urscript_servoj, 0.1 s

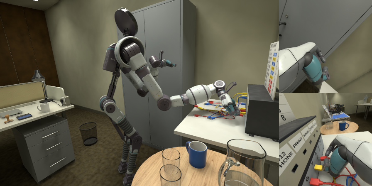R joints 44 11 26 83 -54 -101 130, 597 -716 837, 25 -60 -76, -93 -37 -1, 0, tips 23 44 133, 27 73 136, 9 53 89. L joints 51 -3 -65 132 -54 -115 120, 533 -139 1159, 85 -40 -33, -42 -91 0, 7, tips 24 -39 133, 27 -78 135, 9 -54 93. Torso joints 493. Base. Camera -336 -1244 1251, 38 89 -24, 91 -40 -7
servoj([0.7755, 0.1958, 0.4578, 1.4534, -0.9468, -1.7547, 2.2613]) # right
rq_move(255) # right
set_thumb([0.023, 0.044, 0.133]) # right
set_index([0.027, 0.073, 0.136]) # right
set_middle([0.009, 0.053, 0.089]) # right
servoj([0.8866, -0.0586, -1.1418, 2.3004, -0.9399, -2.0088, 2.0891]) # left
rq_move(240) # left
set_thumb([0.024, -0.039, 0.133]) # left
set_index([0.027, -0.078, 0.135]) # left
set_middle([0.009, -0.054, 0.093]) # left
set_torso([0.493])
set_base([0.000, 0.000, 0.0000])

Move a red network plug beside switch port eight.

servoj([0.7936, 0.2073, 0.4595, 1.4180, -0.9474, -1.7451, 2.2690]) # right
rq_move(254) # right
set_thumb([0.027, 0.063, 0.122]) # right
set_index([0.031, 0.055, 0.125]) # right
set_middle([0.009, 0.053, 0.085]) # right
servoj([0.8872, -0.0604, -1.1413, 2.2951, -0.9384, -2.0071, 2.0903]) # left
rq_move(241) # left
set_base([0.000, 0.000, -0.0002])
